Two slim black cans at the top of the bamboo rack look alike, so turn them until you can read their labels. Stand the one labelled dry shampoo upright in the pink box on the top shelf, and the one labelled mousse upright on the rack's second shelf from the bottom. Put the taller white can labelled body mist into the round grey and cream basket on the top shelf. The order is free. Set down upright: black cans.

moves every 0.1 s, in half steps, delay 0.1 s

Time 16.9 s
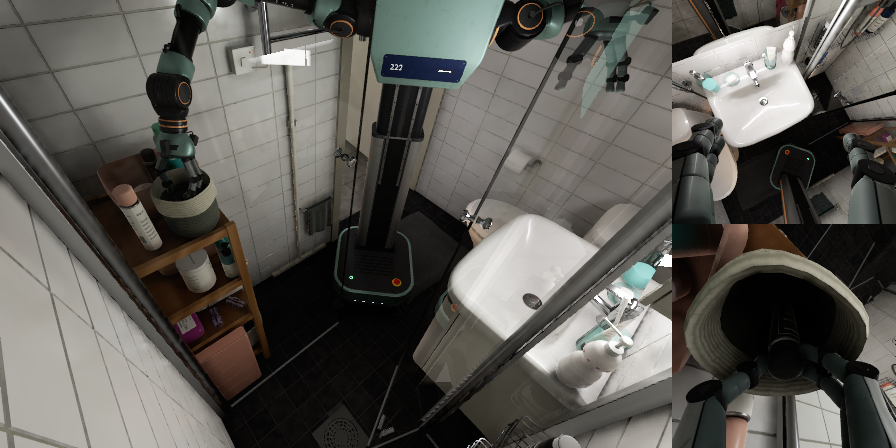C546 R407636404493593464598500482031t500476645i512525646m488524646e431539490 L642567425502591458402493481126t500575645i512426647m488426647e701529499

R501492503499506502500m500483495
R499484504499516502500
R496484505498528499500
R495490507498534499500
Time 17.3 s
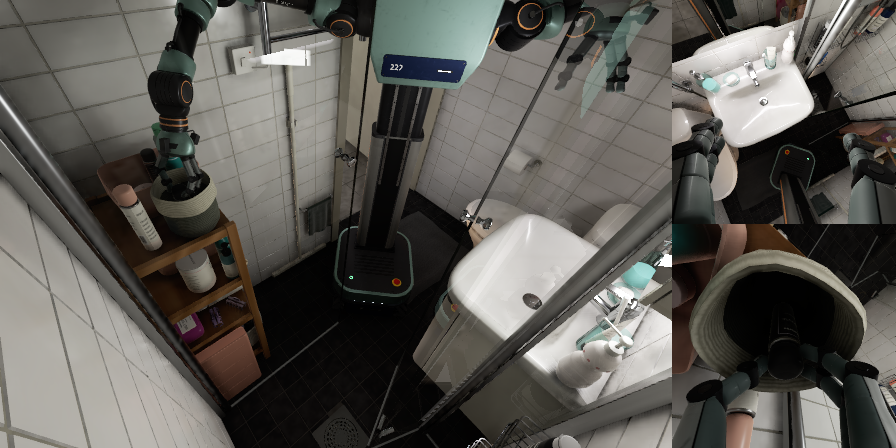C546 R406634404490593464597501474031t500476645i512524646m488523646e431539491 L642567425502591458402493481126t500575645i512426647m488426647e701529499

R495496509500538500500
R493496506500540500500
R494496504500540500500
R495496507500538500500
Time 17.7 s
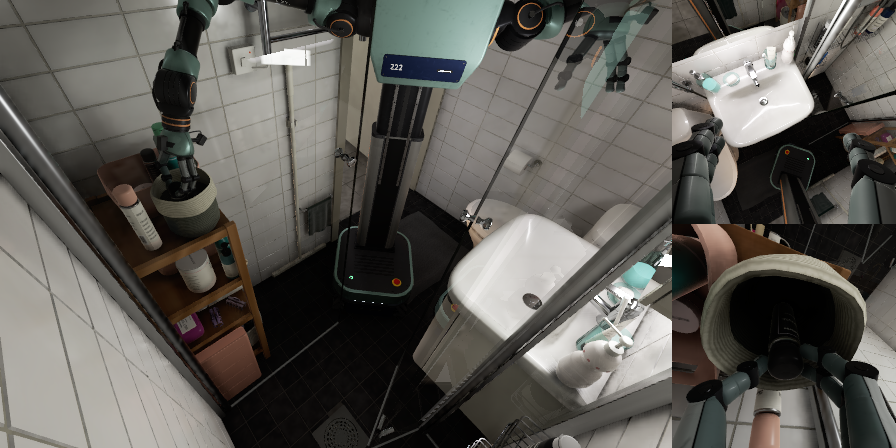C546 R404634405480593468586500448031t500476645i512524646m488523646e431538490 L642567425502591458402493481126t500575645i512426647m488426647e701529499

R495496507500538500500
R493496506500540500500
R493496506500538500500
R493496506500538500500
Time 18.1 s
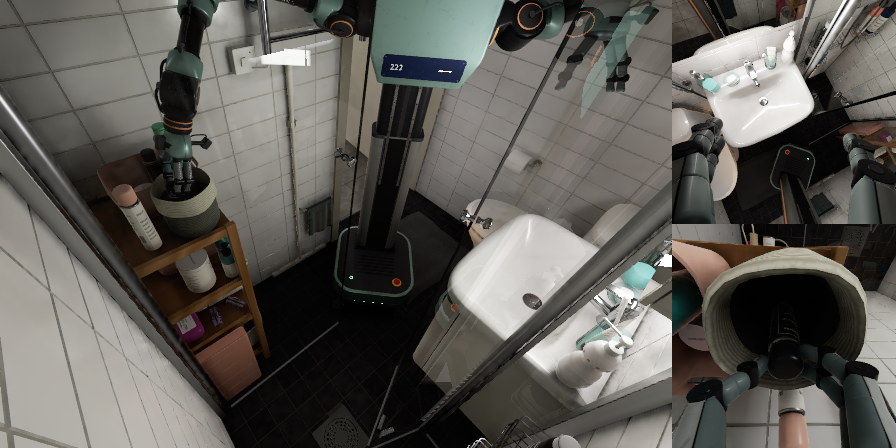C546 R403634406472593475567500426031t500476645i512524646m488523646e433534485 L642567425502591458402493481126t500575645i512426647m488426647e701529499

R496502505500534500500
R498510506500524500500
R499510504499512502500
hold
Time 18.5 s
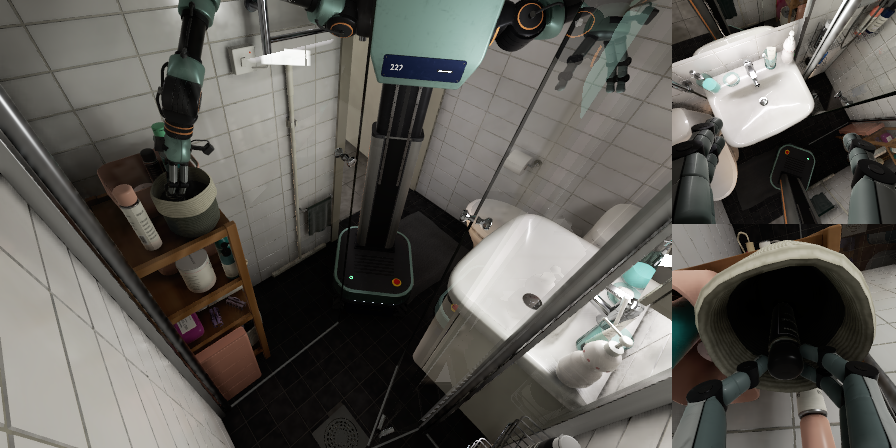C546 R402636407468593482550500414031t500476645i512524646m488523646e436532479 L642567425502591458402493481126t500575645i512426647m488426647e701529499

hold
hold
hold
R501498503t500516494i500486496m500487496
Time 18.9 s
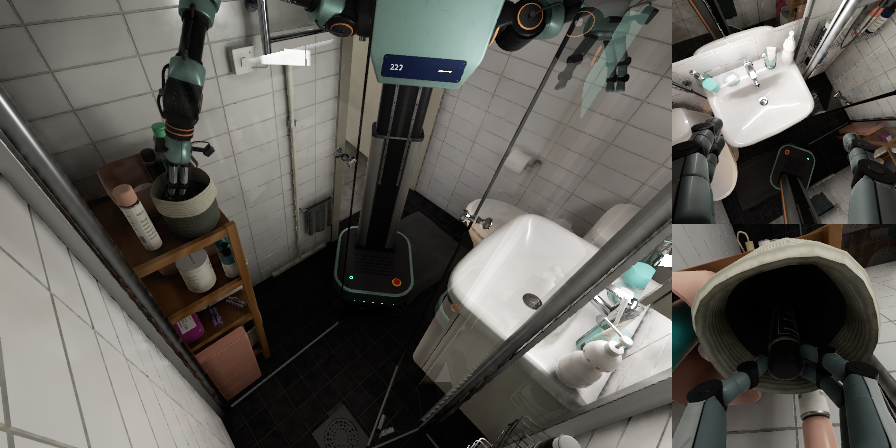C546 R401636407467593482550500413031t500476645i512524646m488523646e436532478 L642567425502591458402493481126t500575645i512426647m488426647e701529499

Rt500506499i500495499m500495499
Rt500499500i500501500m500501500
Rt500498500i500502500m500502500
Rt500497500i500503500m500503500
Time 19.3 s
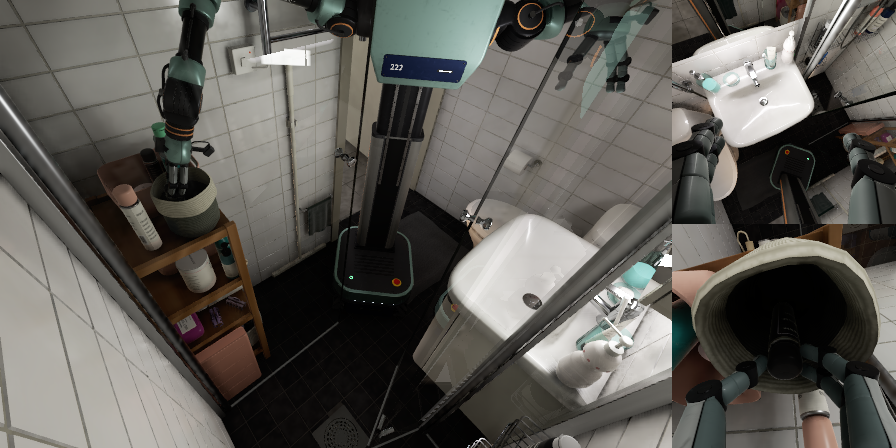C546 R401636407467592482550501413034t500474645i512526646m488525646e436532478 L642567425502591458402493481126t500575645i512426647m488426647e701529499

Rt500497500i500504500m500504500
Rt500497500
hold
Rm500502500
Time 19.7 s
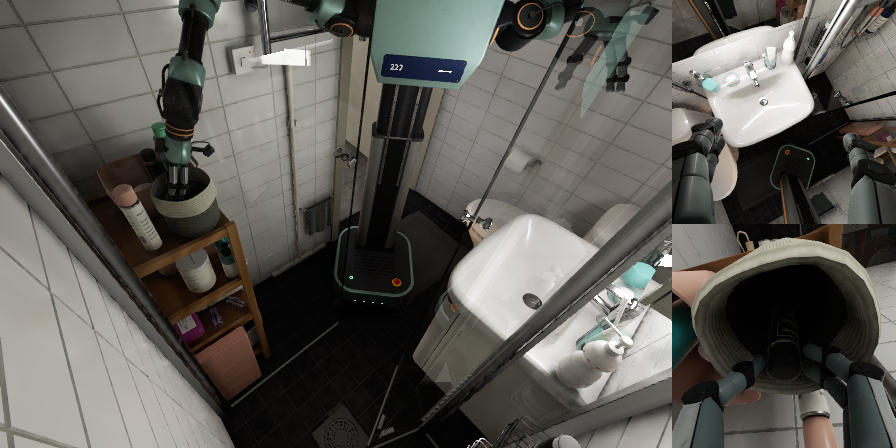C546 R401636407467593482550500413041t500471645i512529647m488528646e436532478 L642567425502591458402493481126t500575645i512426647m488426647e701529499

Rt500499500
R501498503t500499500
R500500504494502511500t500499500i500501500m500501500
R502502505487502523500t500499500
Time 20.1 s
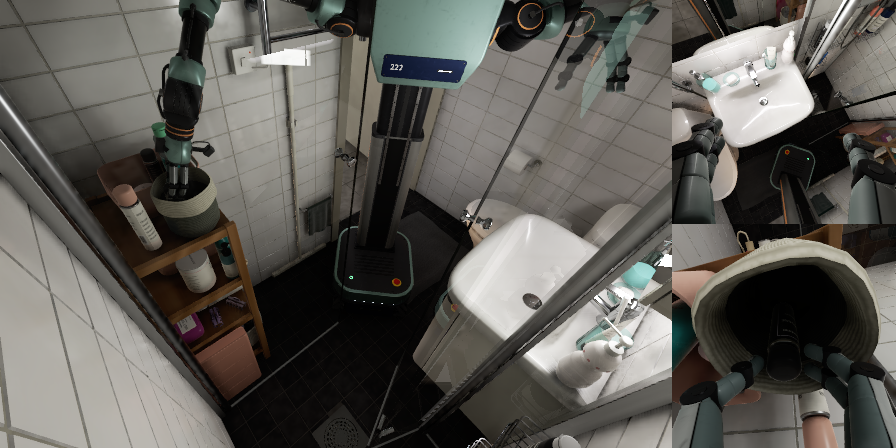C546 R401636407466592481550501413043t500470645i512530647m488530646e436532478 L642567425502591458402493481126t500575645i512426647m488426647e701529499

R504504506483500528500
R505502504482500530500
R503502503482500530500
R504502501483500528500
